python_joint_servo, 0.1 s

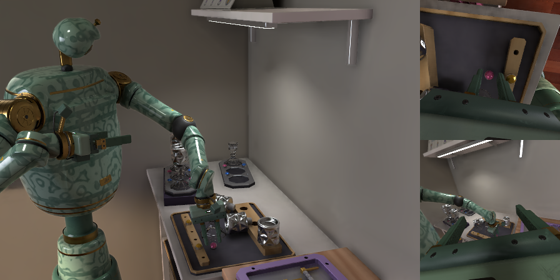R joints 9 55 16 124 -76 67 -66, 393 -239 459, 39 92 -8, 92 -38 12, 110. L joints 66 9 -91 61 83 -78 -155, 529 41 43, 17 -4 -98, -82 -57 -12, 32. Torso joints 448. Base. Camera 1095 -1107 784, -42 86 -30, 90 43 -3
right.servo_j([0.152, 0.962, 0.286, 2.170, -1.318, 1.177, -1.151])
right.gripper.move(0.110)
left.servo_j([1.155, 0.152, -1.592, 1.067, 1.450, -1.353, -2.708])
left.gripper.move(0.032)
torso.move(0.448)
base.move(0.000, 0.000, 0.000)

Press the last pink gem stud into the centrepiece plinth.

left.servo_j([1.135, 0.138, -1.594, 1.028, 1.431, -1.323, -2.732])
